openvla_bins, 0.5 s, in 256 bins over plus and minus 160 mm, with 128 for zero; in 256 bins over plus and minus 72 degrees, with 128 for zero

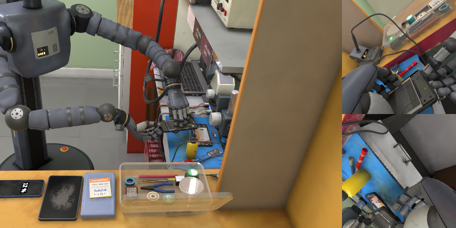R -50 58 1469, 94 -18 27, 3 88 46, 17, tips 15 31 124, 21 63 125, 4 64 125, -12 65 122, -27 67 109. L 13 35 1499, -2 90 43, -30 -42 86, 60, tips 15 -13 124, 21 -87 125, 4 -89 126, -12 -77 121, -28 -80 109. Camera 1711, 10 -83 -55

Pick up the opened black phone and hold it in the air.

162 124 139 129 127 128 52 128 126 128 128 129 128 128 128 128 128 128 128 128 128 128 128 128 128 128 128 128 120 128 128 128 128 128 128 128 128 128 128 127 128 128 128 128
